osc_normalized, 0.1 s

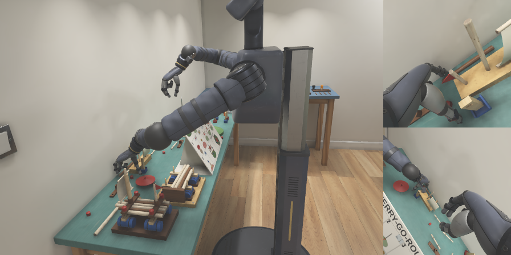R 451 -150 352, 0 0 -100, 90 43 0, 18, tips 14 30 125, 24 63 125, 7 63 125, -10 40 66, -21 39 60. L 631 73 25, 3 0 -100, -100 2 -3, 96, tips 15 12 123, 24 -106 124, 7 -106 126, -10 -41 66, -21 -39 59. Base. Camera 31 1064 620, 25 -91 -33, -97 -24 -7

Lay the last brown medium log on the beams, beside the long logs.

[0.000, 0.000, 0.000, 0.000, 0.000, 0.000, 0.62, 0.000, 0.000, 0.000, 0.000, 0.000, 0.000, 0.000, 0.000, 0.000, 0.000, 0.000, 0.000, 0.000, 0.000, 0.000, -0.001, 0.001, -0.014, 0.000, 0.000, 0.000, -1.00, 0.000, 0.000, 0.000, 0.000, 0.000, 0.000, 0.000, 0.000, 0.000, 0.000, 0.000, 0.000, 0.000, 0.000, 0.000, 0.000, 0.000, 0.000]
